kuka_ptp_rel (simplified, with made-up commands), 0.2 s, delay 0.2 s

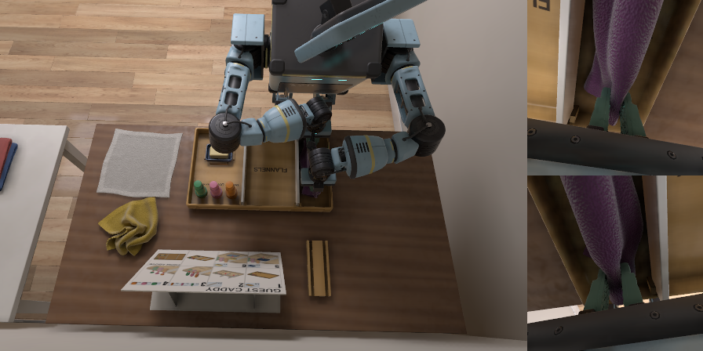R joints 122 13 -96 130 87 -82 116, 290 -2 53, -1 5 -100, 1 -100 -5, 17. L joints 126 11 -100 93 95 -84 -97, 475 5 57, 0 7 -100, -2 100 7, 14. Torso joints 370. Base. Camera 904 -180 1157, -39 0 -92, -3 100 1

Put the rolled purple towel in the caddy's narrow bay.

R: PTP_REL {A1 1.09, A2 0.22, A3 2.52, A4 0.00, A5 2.12, A6 -0.29, A7 -0.13}
R: GRIP(9.5)
L: PTP_REL {A1 1.82, A2 -0.08, A3 0.56, A4 -0.29, A5 1.64, A6 -2.13, A7 -0.57}
L: GRIP(7.8)
